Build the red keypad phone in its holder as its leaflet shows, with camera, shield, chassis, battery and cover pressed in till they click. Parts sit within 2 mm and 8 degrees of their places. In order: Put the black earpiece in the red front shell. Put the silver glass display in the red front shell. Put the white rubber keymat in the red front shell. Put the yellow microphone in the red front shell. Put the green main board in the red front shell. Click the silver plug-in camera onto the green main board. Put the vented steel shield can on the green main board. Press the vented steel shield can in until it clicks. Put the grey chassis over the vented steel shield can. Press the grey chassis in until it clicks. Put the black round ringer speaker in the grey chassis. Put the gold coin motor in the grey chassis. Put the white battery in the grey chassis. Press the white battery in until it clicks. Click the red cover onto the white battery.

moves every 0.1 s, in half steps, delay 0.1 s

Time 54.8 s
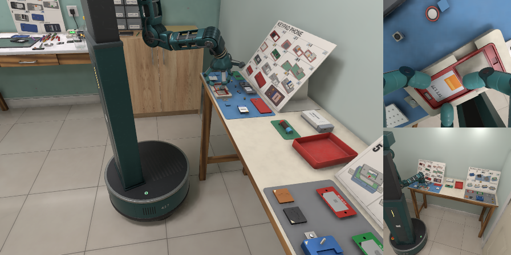C536 R534619491501600498421499439046t500468636i527515636m473516637e460567510

hold
hold
R497480517t500498502i503501502m498501501
R493462535502502500500
R487466561502504500500
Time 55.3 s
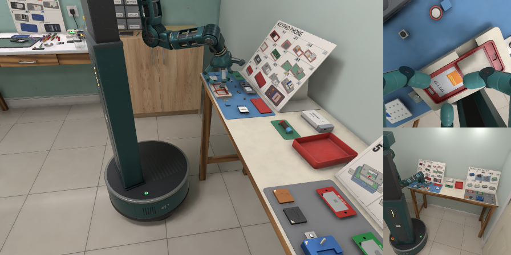C536 R534615493501600498421499439049t500467637i528516637m472516637e460567511

R482484580502506502500m499500501
R482496590
R484502590500504500500
R485508573502504500500
R488510554
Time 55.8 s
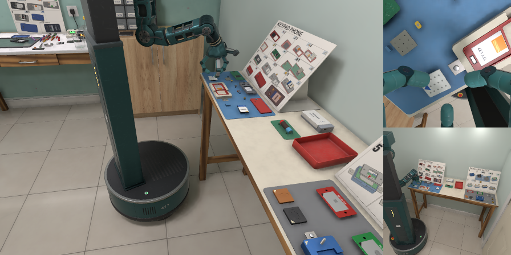C536 R530612514500600498419499442051t500466638i529517638m471517638e452567514

R494508527502502500500
R498504510
hold
hold
hold
R502518500
